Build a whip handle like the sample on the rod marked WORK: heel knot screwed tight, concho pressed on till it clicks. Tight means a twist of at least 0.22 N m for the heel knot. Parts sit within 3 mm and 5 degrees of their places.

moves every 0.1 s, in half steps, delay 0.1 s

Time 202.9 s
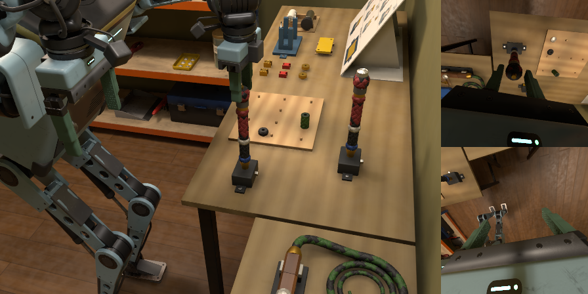C538 R447596388501600500470500405110e371557378 L502623455499600500543500590044e491585529

L423470532504450515500e507476533
L412490541504436517500
L417508544502430522500
L437528546499428524500
L463542546498426523500
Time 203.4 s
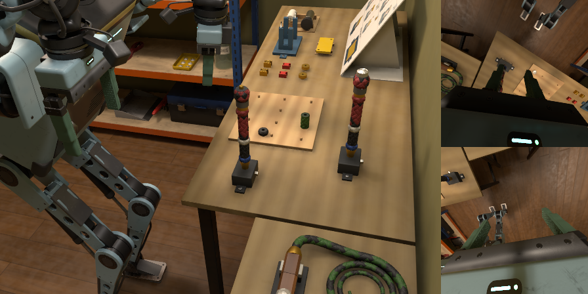C538 R447596388501600500470500405110e371557378 L482621465484599497487501599044e496584542

L491556543494426521500
L514566543491426520500e525540596
L529570541488426520500
L534572542486428517500
L536574543484428516500
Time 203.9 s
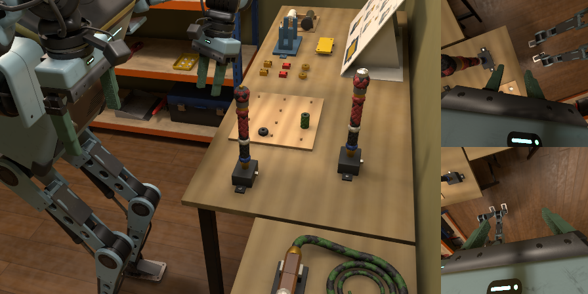C538 R447596388501600500470500405110e371557378 L486639477476593473426500567044e502595568

L537570542482428512500
L539572541481428508500
L541570541481428505500e478536593
L543570543480426504500e473534587
L544570544478428502500
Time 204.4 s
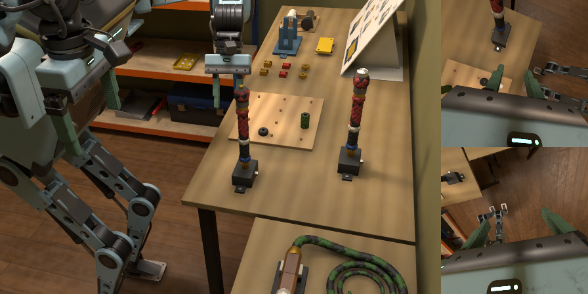C538 R447596388501600500470500405110e371557378 L496658488498585447400501505044e497607594

L544572544480430498500
L539572541483438496500
L527560527487458497500
L515546511493480498500
L505526503
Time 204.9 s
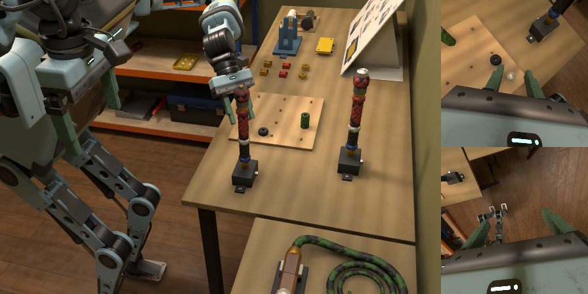C538 R447596388501600500470500405110e371557378 L504675496525577441408500461044e491621605

L503510500
hold
hold
hold
L500510500
L500522500
